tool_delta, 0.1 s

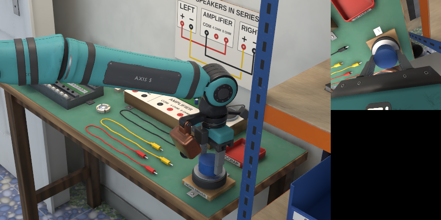R 129 805 1126, 0 100 0, 55 0 -84, 57. Camera 875, 1 50 87, 100 -2 0

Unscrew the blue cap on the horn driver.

R500500500500500475490
